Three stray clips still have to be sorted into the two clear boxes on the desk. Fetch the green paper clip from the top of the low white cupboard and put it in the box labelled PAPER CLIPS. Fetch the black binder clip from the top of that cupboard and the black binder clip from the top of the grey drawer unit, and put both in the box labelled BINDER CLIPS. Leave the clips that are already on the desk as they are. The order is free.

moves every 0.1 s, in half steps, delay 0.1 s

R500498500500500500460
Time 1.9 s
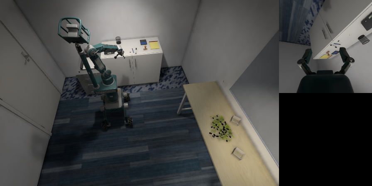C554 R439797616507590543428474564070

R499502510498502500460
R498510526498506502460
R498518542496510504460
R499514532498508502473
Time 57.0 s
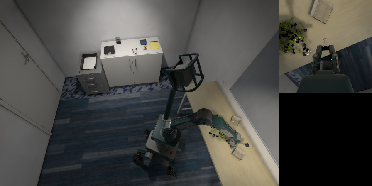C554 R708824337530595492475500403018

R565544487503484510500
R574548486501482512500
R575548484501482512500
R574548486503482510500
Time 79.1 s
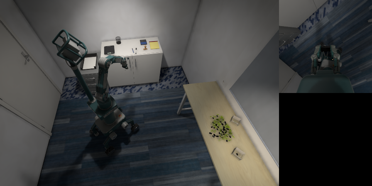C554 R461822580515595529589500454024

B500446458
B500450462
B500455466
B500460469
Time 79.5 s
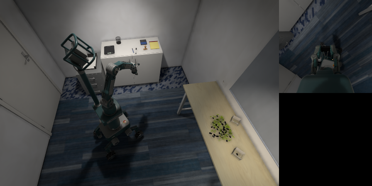C554 R491822555518595527583500444024

B501466473
B501472479
B500478484
B500485488
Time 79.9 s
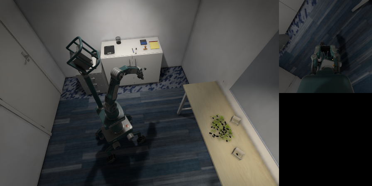C554 R505821540520595526579500439024

B500491493
B501497497
B504498496
B509495493
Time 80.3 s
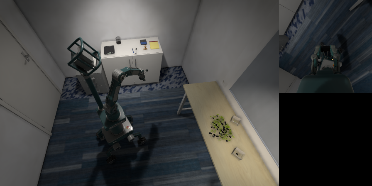C554 R509821535521595525578500437024

B514489488
B519485483
B524481479
B528479474
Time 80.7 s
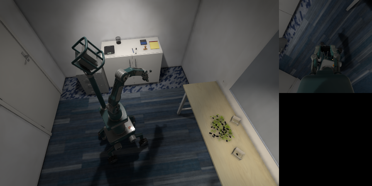C554 R525822530522595524575499433024

B533476470
B537473466
B541470463
B544466460
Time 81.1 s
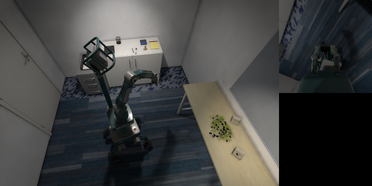C554 R555822516524595522567500426024

B547464456
B549461453
B551460452
B554458450
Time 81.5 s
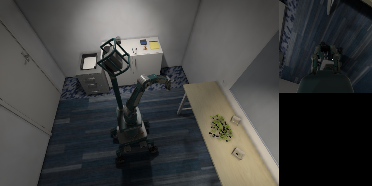C554 R594822493527595518556500417024

B556457448
B556456447
B556456447
B557456447
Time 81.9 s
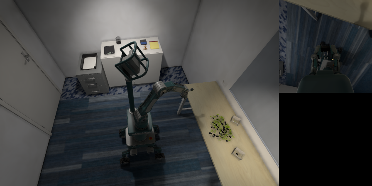C554 R633822459530595514542500409024

B557456448
B555456448
B554457449
B552459451
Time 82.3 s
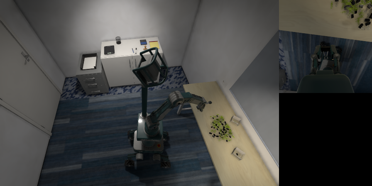C554 R667822420531595509527500404024

B550462453
B548464455
B545466458
B542468461
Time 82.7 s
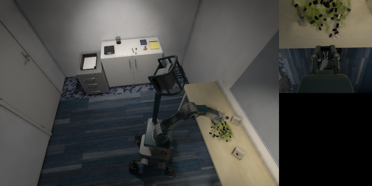C554 R691822383532595504514500401024

B538471465
B534474469
B530478473
B525481477
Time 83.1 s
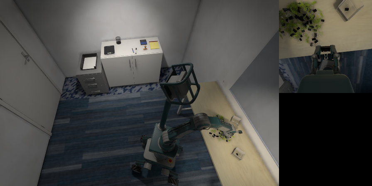C554 R705822354533595501504500400024

B520485481
B515489485
B511493490
B506497495
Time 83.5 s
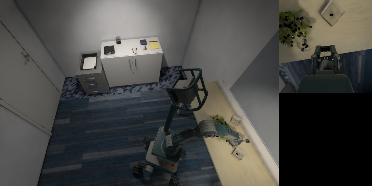C554 R710822340533595500499500400024

hold
hold
hold
hold
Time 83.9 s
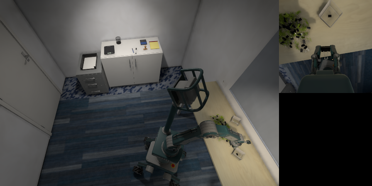C554 R710822339533595499499500400024

hold
R511506495501500502500
R526516492499500503500
R544532487499500506500
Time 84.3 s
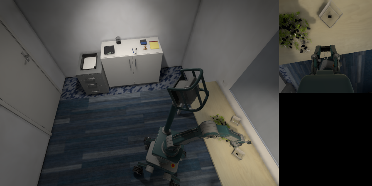C554 R713824339531595499499500400024

R558542483500500507500
R566548480501500509500
R567546482501500509500
R565546483501500509500
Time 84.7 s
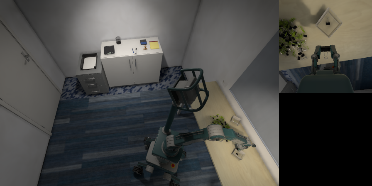C554 R728834335524597499499500400024

R561546483502500506500
R550544486501500504500
R538538489499500503500
R524526493
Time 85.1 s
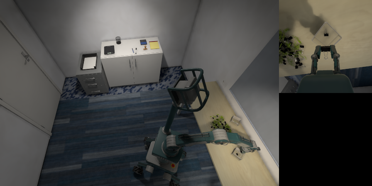C554 R740845332519598500499500400024

R511514495500500500500
R503504498
hold
hold
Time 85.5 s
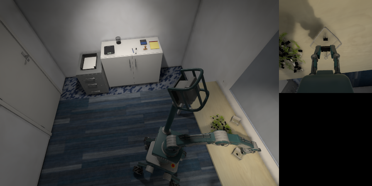C554 R742847332519598500499500400024

hold
R496504498500494500500
R496516498500488500500
R496534498500488500500
R498548497502490499500
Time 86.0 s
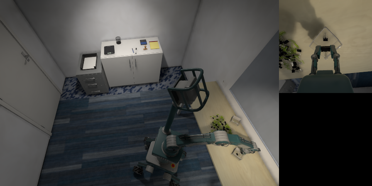C554 R742850332519598501505500400024

R498556497
R497552499
R497538499500500500500
R497524499
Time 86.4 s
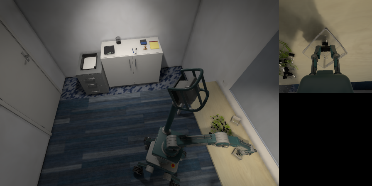C554 R741861332519598502508500400024

R497512499
R497504499500500500510
R497500499500500500508
hold
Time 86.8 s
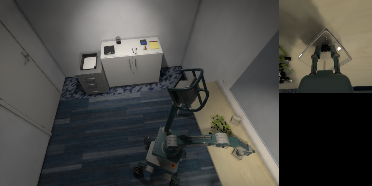C554 R741865332519598502508500400031

hold
hold
hold
R499484498
R499470498
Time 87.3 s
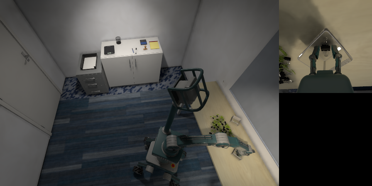C554 R741865332519598502508500400033

R499450498
R497436499
R497430499
R494428499500500500503
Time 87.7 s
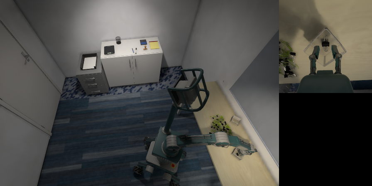C554 R741854332519598502508500400033

R480428499499500496500
R464428500499500491500
R448430501498500489500
R439434502497500488500
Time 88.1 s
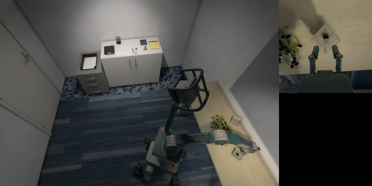C554 R736839332524597501508499400036

R439440502498500487500
R446446502497502488500
R460460501497502492500
R474476501499500496500
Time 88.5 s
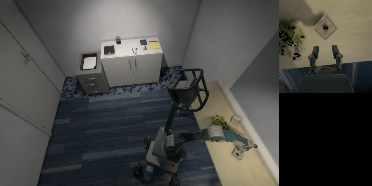C554 R725828332532595499507497400035

R487488499
R494494499
hold
hold
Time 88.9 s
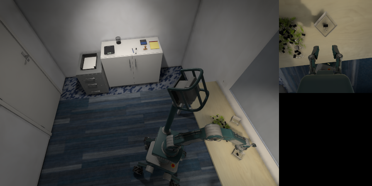C554 R722826332534594499507496400035

hold
hold
hold
hold
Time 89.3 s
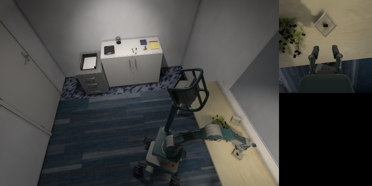C554 R722826332534594499507496400035

hold
hold
hold
hold
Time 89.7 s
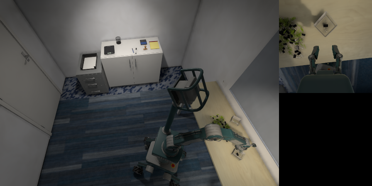C554 R722826332534594499507496400035

done
